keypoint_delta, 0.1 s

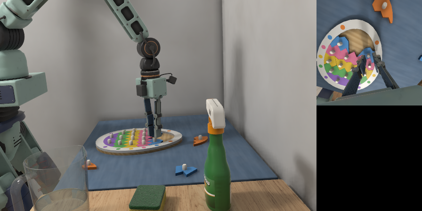R -34 315 1052, 0 100 -1, 63 -1 -77, 25. Base. Camera 373, -1 21 98, 100 6 0

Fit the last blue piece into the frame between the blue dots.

R511489469501500504498500502 B500500500
